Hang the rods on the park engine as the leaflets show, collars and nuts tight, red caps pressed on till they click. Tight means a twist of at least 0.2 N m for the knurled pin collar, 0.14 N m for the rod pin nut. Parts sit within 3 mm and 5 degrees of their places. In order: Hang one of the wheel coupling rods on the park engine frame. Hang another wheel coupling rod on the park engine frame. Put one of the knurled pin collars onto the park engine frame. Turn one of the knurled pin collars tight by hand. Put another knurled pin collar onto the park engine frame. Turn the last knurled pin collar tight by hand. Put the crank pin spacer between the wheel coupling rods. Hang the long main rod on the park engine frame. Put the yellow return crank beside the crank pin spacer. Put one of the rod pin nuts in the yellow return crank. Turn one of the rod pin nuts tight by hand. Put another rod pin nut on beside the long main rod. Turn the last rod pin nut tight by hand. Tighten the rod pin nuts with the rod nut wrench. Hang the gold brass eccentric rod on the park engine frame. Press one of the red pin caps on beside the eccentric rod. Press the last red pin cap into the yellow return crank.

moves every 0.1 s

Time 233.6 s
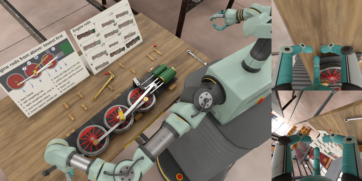C557 R614714512431558544457516411034t500475633i522513633m479512633e722676466 L427756310500600500406500535025t500520633i517490633m482489633e494694289

L500498503500439500500e497500503
L500499503500439500500
L499500503500439500500e497499503
L499501504500440500500e497499503
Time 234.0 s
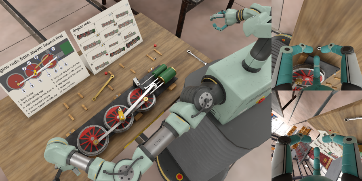C557 R614714512431558544456516411034t500475633i522513633m479512633e722676466 L426757311500600500403500475025t500520633i517490633m482489633e493695290

L499501504500442500500e497499503
L500501503500451500500e497497502
L500500502500463500500
L501500501500477500500
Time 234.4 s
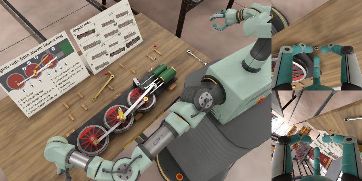C557 R614714512431558544456516411034t500475633i522513633m479512633e722676466 L426757313500600500435500424025t500520633i517490633m482489633e493694291

L501499500
hold
hold
hold
L504503497500499500500t500499500i499501499m501501499
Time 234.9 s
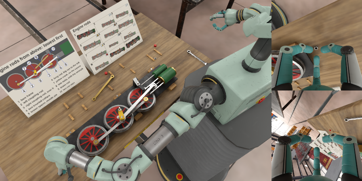C557 R614714512431558544457516411034t500475633i522513633m479512633e722676466 L426757313500600500440500420025t500520633i517490633m482489633e492694291

L506507495500498500500
L506507495i499501500
Lm501501500
hold
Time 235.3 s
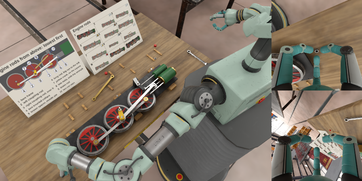C557 R614714512431558544457516411034t500475633i522513633m479512633e722676466 L427760311500600500441500419023t500519633i516491633m483490632e494695290

hold
L501499500
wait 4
L501504499
L501509499500499501500
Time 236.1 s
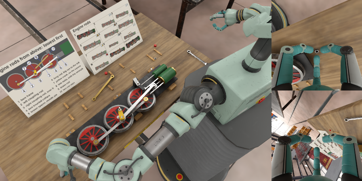C557 R614714512431558544457516411034t500475633i522513633m479512633e722676466 L427760311500600500441500419022t500519633i516491633m484491633e494696290

L501513499
L501513500
L501509500
L501505500
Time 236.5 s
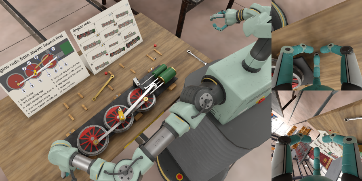C557 R614714512431558544457516411034t500475633i522513633m479512633e722676466 L427765311500600500442500418022t500519633i516491633m484491633e494697291

hold
hold
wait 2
L501499499
L501501499
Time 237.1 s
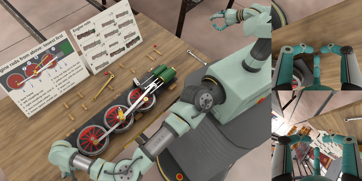C557 R614714512431558544457516411034t500475633i522513633m479512633e722676466 L427765311499600500442500418022t500519633i516491633m484491633e494698291

L501502499
L501502500
L501503499
hold
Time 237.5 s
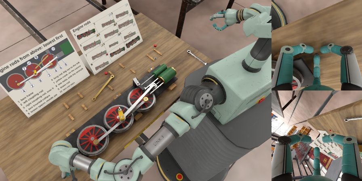C557 R614714512431558544456516411034t500475633i522513633m479512633e722676466 L427766312499600500442500419022t500519633i516491633m484491631e494698291

Lm499499502
hold
L502501496m498498503
L502502493
L502502490m497498504
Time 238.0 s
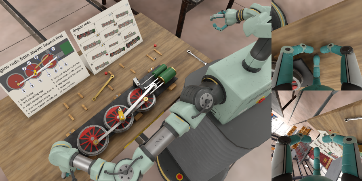C557 R614714513431558544456516411034t500475633i522513633m479512633e722676466 L427766311499600500442500419022t500519633i516491633m484490631e494698291

L501502489
L501502491
hold
Lm497500504
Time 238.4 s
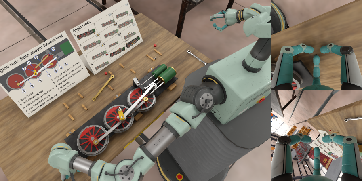C557 R614714512431558544456516411034t500475633i522513633m479512633e722676466 L427766309499600500442500419022t500519633i516491633m485490631e494698291

hold
hold
hold
L501493499m495499505
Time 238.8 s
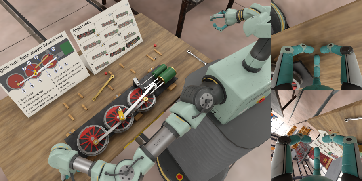C557 R614714513431558544456516411034t500475633i522513633m479512633e722676466 L427766309499600500442500419021t500519633i516491633m485491632e494698290

L501486499t500501500i502499500m494497505
L498479505500499500500m494497504
L495476511500498500500m498499499
L496481512m502500497
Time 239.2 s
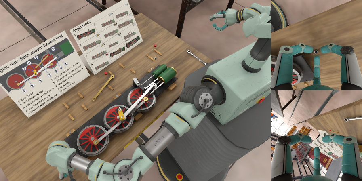C557 R614714512431558544457516411034t500475633i522513633m479512633e722676466 L426760310499600500443500418027t500520633i518490633m480489635e494695290

L498488508
hold
hold
hold
L494501504500501500500t500496500i496502500m504503499
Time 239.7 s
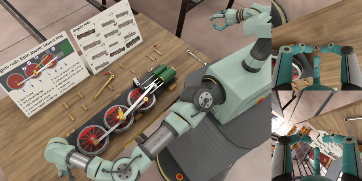C557 R614714512431558544457516411034t500475633i522513633m479512633e722676466 L425759312499600500444500417026t500520633i518490633m482489633e493694291

L488502508500502499500t500495500i495503500m505503499
L487502509m505503499
L492500505500501500500t500500499i498501499m502501499
Lt500498498i496502497m504502497
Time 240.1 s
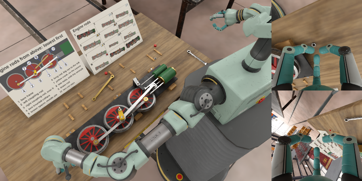C557 R614714512431558544456516411034t500475633i522513633m479512633e722676466 L422760314500600500442500418016t500516633i514492633m486492632e488692295

Lt500501500i498501499m501500500
Lt500498499i496502498m503502498
Lt500497499i496502498m504502498
Li496502498
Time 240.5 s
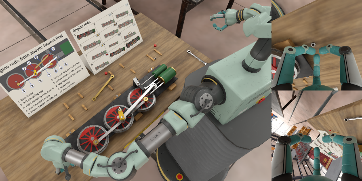C557 R614714512431558544457516411034t500475633i522513633m479512633e722676465 L421760314500600500442500418010t500515631i510494631m489494630e489692295

Lt500501501i501499501m499500501
Lt500501502i504498503m497498503
hold
Lm498499502
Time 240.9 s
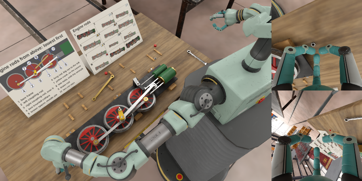C557 R614714512431558544457516411034t500475633i522513633m479512633e722676466 L421760314500600500442500418012t500514632i512493632m488493632e489692295

hold
hold
L502504499
L502510498500501500500e500507502
L502514498e500509503
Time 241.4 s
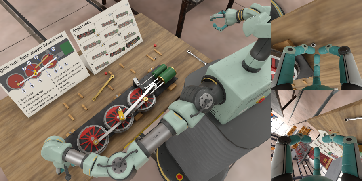C557 R614714512431558544457516411034t500475633i522513633m479512633e722676466 L422761314500600500442500419013t500514633i513493633m488493633e489692295

L501514498
L501509499
hold
hold
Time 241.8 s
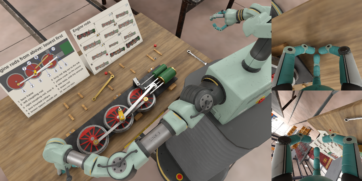C557 R614714512431558544457516411034t500475633i522513633m479512633e722676466 L422765314500600500441500419013t500514633i513493633m488493633e489695296

hold
L501499500
hold
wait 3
L501500499
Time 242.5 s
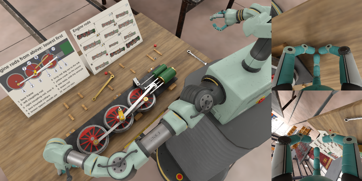C557 R614714512431558544457516411034t500475633i522513633m479512633e722676466 L422765314500600500441500419013t500514633i513493633m488493633e489695296

L501501499
L501502500
L501503500
L501503500
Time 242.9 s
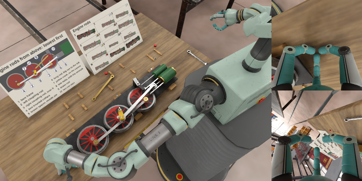C557 R614714512431558544456516411034t500475633i522513633m479512633e722676466 L422766314500600500441500419012t500514633i512494631m488493633e488695296

L501503499
hold
L500501498i502498503
L497501499
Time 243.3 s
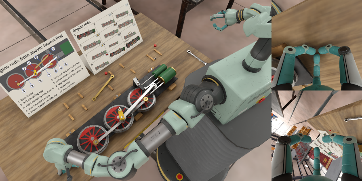C557 R614714512431558544456516411034t500475633i522513633m479512633e722676466 L422766314500600500441500419012t500514633i511494630m488493633e488695296

L494502499i503498504
L492502499i503498504
L493502499
Li503498504
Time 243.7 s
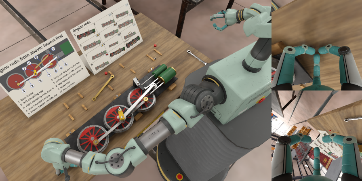C557 R614714513431558544456516411034t500475633i522513633m479512633e722676466 L419766314500600500441500419012t500514633i512493631m488493633e486694299

Li503498505
Li504498505
hold
hold
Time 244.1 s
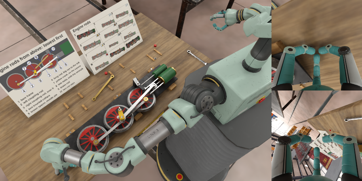C557 R614714512431558544456516411034t500475633i522513633m479512633e722676466 L418766314500600500441500419012t500514633i511493632m488493633e486694299

Le502510501
L500499499i505498505e501500500
L501497499
L502494498t500502500i506497505m498499500
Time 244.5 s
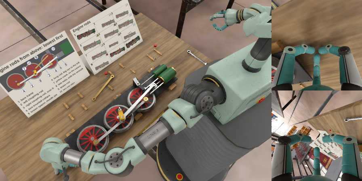C557 R614714512431558544457516411034t500475633i522513633m479512633e722676466 L418765314500600500441500419013t500514633i513492634m488493633e486694299

L504491498t500506500i511494503m494497500
L506487497i511494501m495497500
L509483497500499500500i507497499
L512481497i499501497
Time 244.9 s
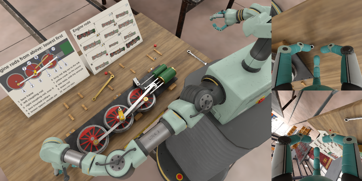C557 R614714512431558544457516411034t500475633i522513633m479512633e722676466 L420762314500600500442500419028t500520633i523487635m483490633e487692297

L510484498500499500500i496502497
L507490499500499500500i495502498
hold
hold
hold
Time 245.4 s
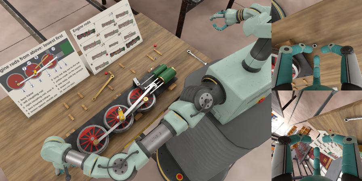C557 R614714512431558544457516411034t500475633i522513633m479512633e722676466 L422759313500600500443500418025t500520633i518490633m483490633e489692294

L501498499
L502500499m501500500
L504507500500502500500t500498499i496502498m504502498
L507515500t500501500i499501500m501500500
L507520501500503500500t500498499i497502498m503502498
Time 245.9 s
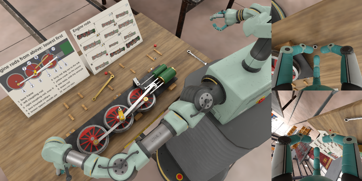C557 R614714512431558544457516411034t500475633i522513633m479512633e722676466 L423761313500600500442500419021t500520632i516491632m485491632e490693294

L505519501t500501500i500500501m499500500
L503513501t500498499i497502498m502502499
Lt500496499i495503498m504503498
L501501499500500501500i495503497
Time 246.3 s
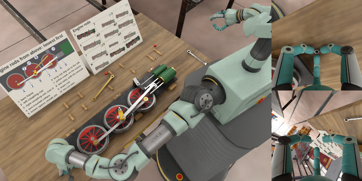C557 R614714512431558544457516411034t500475633i522513633m479512633e722676466 L424766314500600500440500420018t500518631i514492631m486492631e490695294

Lt500500501i502499501m498499501
Li504498502
Lt500500502i501499503m499499503
Lt500496501i497502502m503501502
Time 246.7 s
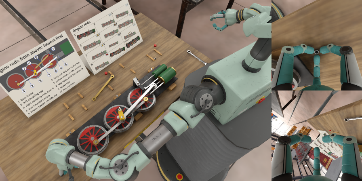C557 R614714512431558544457516411034t500475633i522513633m479512633e722676466 L424767314500600500440500420019t500518632i515492632m485492632e490695294

Lt500495501
Lt500495500i495503500m505503500
Lt500495499i495503499m505503499
Lt500499499i499501499m501501499
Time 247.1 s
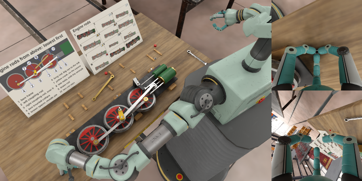C557 R614714512431558544456516411034t500475633i522513633m479512633e722676466 L424766314500600500440500420009t500513633i510494634m489494633e490695294

Lt500498498i497502497m503502497
L502500500t500497498i495503496m505503496
L501501500t500497498m505502497
L501502499
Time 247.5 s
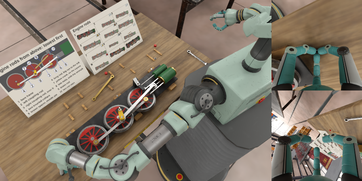C557 R614714512431558544457516411034t500475633i522513633m479512633e722676466 L424766314500600500440500420008t500512632i510495632m490494632e490695294

Li495502497
L501501499
hold
hold
L501496499
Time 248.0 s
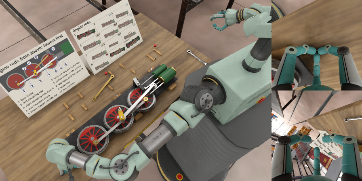C557 R614714512431558544457516411034t500475633i522513633m479512633e722676466 L424766314500600500440500420008t500512632i510495632m490494632e490695294

L501493499
L501487499
L503480501
L508470506502498503500t500496498i494503496m506503496
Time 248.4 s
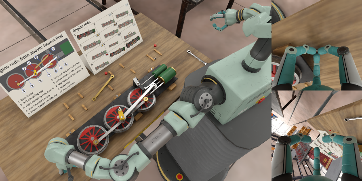C557 R614714512431558544457516411034t500475633i522513633m479512633e722676466 L424762314499600500440500420008t500512632i510495632m490494632e490693293

L516462512505496507500t500496497i493503495m506504495
L526460520510494514500t500495497m507504495e540519468
L535461526514492520500e554536466
L543464533517489524500
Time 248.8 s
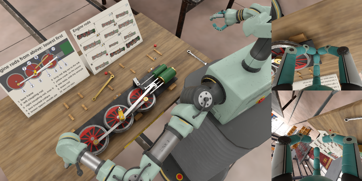C557 R614714512431558544457516411034t500475633i522513633m479512633e722676466 L431751321483598510446500416008t500512632i510495632m490494632e501698284

L550466539520487525500e566544473
L554469545520486522500e560528476
L557472548518486517500e547507478
L558475551513486507500e522491485
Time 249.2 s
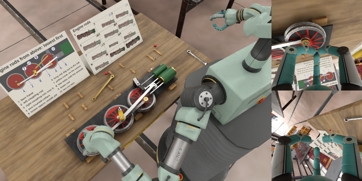C557 R614714512431558544456516411034t500475633i522513633m479512633e722676466 L448741335458587524460505409008t500512632i510495632m490494632e521708276

L559478553509487497500
L557482554502486487500
L556486554496486478500
L554492553490486470500
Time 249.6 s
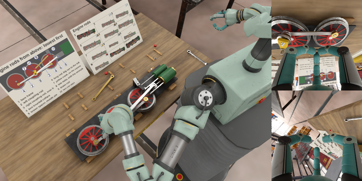C557 R614714512431558544456516411034t500475633i522513633m479512633e722676466 L466735353467592520476512404008t500512632i510495632m490494632e513700277

L552498551485486466500
L544504542484488469500
L533511530487490477500
L521512517491494486500
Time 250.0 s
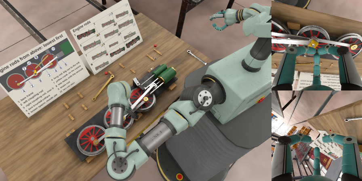C557 R614714513431558544457516411034t500475633i522513633m479512633e722676466 L481737366496600502491502400008t500512632i510495632m490494632e489686293

L511508507496497493500
hold
hold
hold
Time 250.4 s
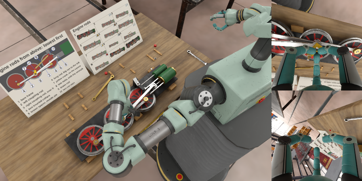C557 R614714512431558544456516411034t500475633i522513633m479512633e722676465 L483739367500600500493500400008t500512632i510495632m490494632e485684297

hold
hold
hold
hold
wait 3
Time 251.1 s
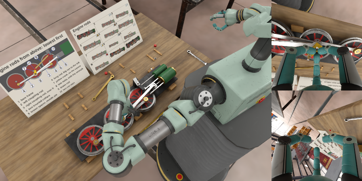C557 R614714512431558544456516411034t500475633i522513633m479512633e722676465 L483739367500600500493500400008t500512632i510495632m490494632e485684297

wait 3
L500499499
L500500499
L500502499
L500504499
L500505499
L500506499
